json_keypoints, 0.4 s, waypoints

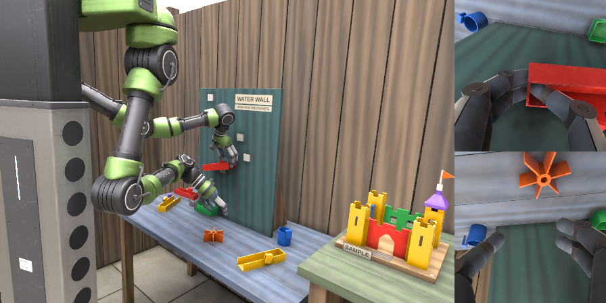R 357 -336 149, 53 -22 -82, 39 92 0, 61, tips 0 -40 146, 12 38 147, -12 38 147. L 548 -322 294, 18 -35 -92, 41 88 -26, 0, tips 0 5 144, 12 -8 146, -12 -8 146. Base. Camera -662 -720 588, 93 32 -18, 33 -94 4
{"right": {"points": [294.0, -309.8, 247.0, 341.7, -373.5, 148.5, 373.3, -299.2, 148.8], "thumb": [0.0, -39.6, 145.6], "index": [11.5, 38.5, 146.7], "middle": [-11.5, 38.1, 146.5]}, "left": {"points": [527.2, -279.4, 404.1, 552.4, -312.9, 291.2, 544.2, -330.4, 296.3], "thumb": [0.0, 5.5, 144.0], "index": [11.5, -8.1, 145.7], "middle": [-11.5, -8.0, 145.6]}, "base": [0.0, 0.0, 0.000]}

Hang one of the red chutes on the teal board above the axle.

{"right": {"points": [294.0, -309.8, 246.9, 341.6, -373.8, 148.5, 373.4, -298.9, 148.8], "thumb": [0.0, -39.2, 145.5], "index": [11.5, 38.8, 146.8], "middle": [-11.5, 38.4, 146.5]}, "left": {"points": [528.0, -277.7, 379.4, 552.9, -313.1, 267.1, 544.8, -330.5, 272.5], "thumb": [0.0, -22.0, 125.6], "index": [11.5, 15.8, 132.7], "middle": [-11.5, 14.9, 132.8]}, "base": [0.3, 0.0, 0.000]}
